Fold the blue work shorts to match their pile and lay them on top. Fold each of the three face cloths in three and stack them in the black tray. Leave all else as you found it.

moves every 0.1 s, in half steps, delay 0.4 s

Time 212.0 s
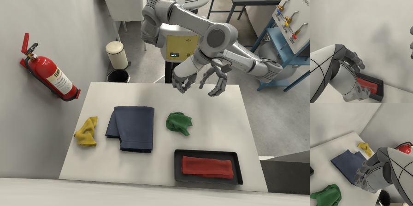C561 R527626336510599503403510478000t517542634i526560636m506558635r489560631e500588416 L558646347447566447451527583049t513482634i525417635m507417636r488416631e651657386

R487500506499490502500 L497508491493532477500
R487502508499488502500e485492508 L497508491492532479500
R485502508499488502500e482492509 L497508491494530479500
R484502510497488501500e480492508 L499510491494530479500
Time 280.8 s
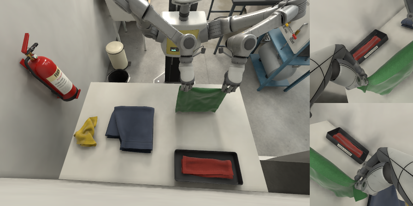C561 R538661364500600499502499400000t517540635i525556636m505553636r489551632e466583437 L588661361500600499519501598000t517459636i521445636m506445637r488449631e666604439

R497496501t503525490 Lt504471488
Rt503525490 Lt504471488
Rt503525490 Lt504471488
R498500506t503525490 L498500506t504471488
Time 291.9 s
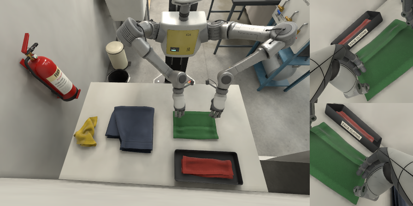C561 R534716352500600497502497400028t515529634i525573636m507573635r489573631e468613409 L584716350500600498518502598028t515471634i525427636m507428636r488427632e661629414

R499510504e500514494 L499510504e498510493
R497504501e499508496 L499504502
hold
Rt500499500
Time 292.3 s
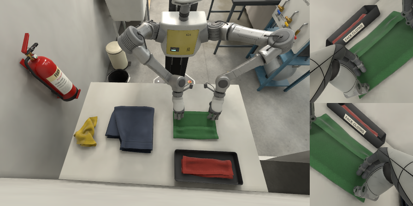C561 R534724352500600498502498400028t515529634i525573636m507573635r489573631e468618405 L584724350500600498518502598028t515471634i525427636m507428636r488427632e661634411

Rm500499500 Li499500500
Lt500501500
Rt500501500i499497500m500498500r500499500 Lt500499500i500502500m500502500r500502500
R498500499t501505500i500494500m500495500r500495500 L498500499t501496500i500505500m500505500r500506500
R499502497i500494500m500495500 L497500497i500505500m500505500
R499502496t501504500i500493500m500495500r500495500 L497502495t501496500i500506500m500506500r500506500
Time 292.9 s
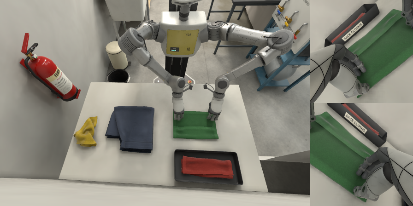C561 R534725352500600498502498400027t515529634i525572636m507572635r489573631e468619405 L584725350500600498518502598028t515471634i524427635m507428635r488427632e661634411

R499500496t501504500i500493500m500495500r500495500 L497502495t501496500i500506500m500505500r500506500
R499502496t501504500i500493499m500495500r500495500 L497500497i500506500m500505500r500506500
R499502496t501504500i500492499m500495500r500495500 L497500497t501496500i500506500m500505500r500506500
R499502496t501504500i500493500m500495500r500495500 L497500497i500506500m500505500r500506500
R499502496t501504500i500494500m500495500r500495500 L497502495t501496501i500506500m500505500r500506500
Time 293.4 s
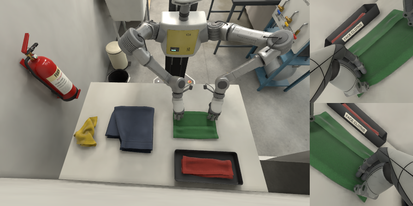C561 R534725351500600498502498400016t516533634i525565636m507566635r489567631e468619405 L584725349500600497518503598017t516467634i525434636m507434636r488434632e661634411

R499502496t501504500i499493499m500495500r500495500 L497502495t501496501i500507500m500505500r500506499
R499502496t501506500m500494500r500495500 L497500495t501495500i500507499m500505500r500505499
Rt500502500m500494500r500495500 L499502497t501496499m500506499
Rt501505499i499497499m500498499r500495500 Lt501491498m500502499
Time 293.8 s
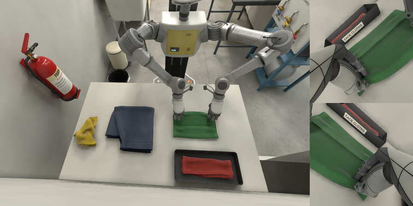C561 R534725350500600498502498400004t516537634i525556636m507560635r489561631e468620405 L584725348500600498518502598006t516463634i525441636m507441635r488442632e660634410

Rt502514496i498492498m499496498 Lt502482495i498508497m499504498
Rt503523492i497488495m499494496 Lt503474491i496513495m499506496
Rt503528490i496485494m499492496 Lt503471489i496515494m499508496
Rt503528489 Lt503472489
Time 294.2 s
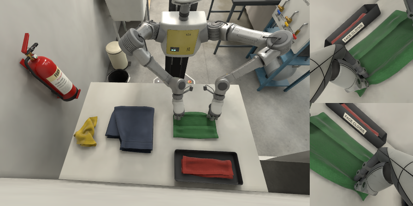C561 R534725349500600498502498400002t516537636i526555636m507555637r489554631e469620405 L584725347499600498518502598002t516463636i526446636m507445636r488448631e660634410

Rt503527489 Lt503471489
Rt503528489i495485494m499492496 Lt503472489
R497502501t503528489 Lt503472489i493511495
R497498501t503528489 L500496500t503472489
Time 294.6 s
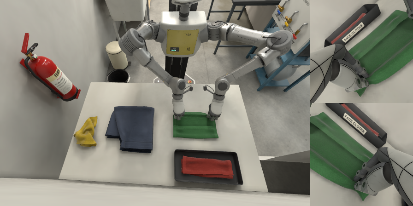C561 R534725349500600498502498400000t516538635i526554636m507555636r489552631e469620405 L584725347499600498518502598000t516462635i528447635m506444636r488448631e660634410

R498490499502500501500t503528489i497484493m500492496 L498490499503500499500t503472489i493512495
R499480497504500499500t503528489 L499480496504500499500t503472489
R499470496507500498500t503528489 L498468493506500500500t503473489m500508496
R497464495509500499500t503527489 L499462489509500499500t503473489i496516493
R497462491511500499500t503527489e501482509 L498462487511500497500t503473489
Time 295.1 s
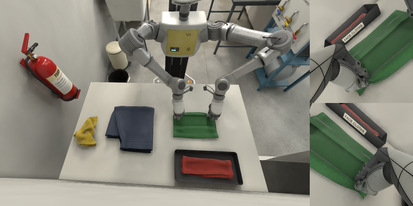C561 R534725349500600498502498400000t516538635i524555636m506554636r489552631e469619405 L584725347500600498518502598000t517461635i527446636m506444636r488448631e659634410

R497464484513500500500t503527489e502488507 L498466480513500498500t503473489
R496468480515500500500t503527489 L495468475513500498500t503474490e461460492
R496472473516500501500t503527489 L496470472515500499500t503474490
R496470467517500499500t503527489 L498470468517500499500t503474490
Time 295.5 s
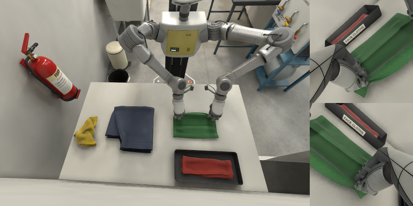C561 R534719348501600503502503400000t516539635i525555636m507555636r489552631e469614407 L584719345500600504518496598000t517460635i522443636m506445636r488448631e657627411

R495476463517500499500t503527489 L497476463518500497500t503474490
R496482461519500500500t503528489 L496482461518500497500t503474490
R496492461519500500500t503528489 L496490461520500498500t503474490
R495498463520500498500t503528489 L497498463521500498500t503474490
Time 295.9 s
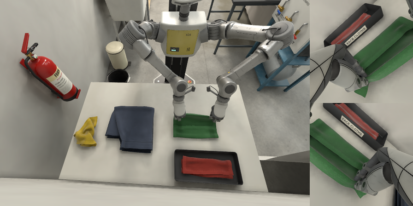C561 R533713343501599514502514401000t516539635i525555636m507554636r489552631e472611408 L583713340500599514518486597000t517460635i521443636m506446635r488448631e649620409

R496506465521498498500t503528489 L496504465522500497500t503474490
R495510463521498498500t503528489 L496508465522500497500t503474490
R496514465521500498500t503528489 L497512463520500498500t503474490
R496516467521500498500t503528489 L496516465520500498500t503474490
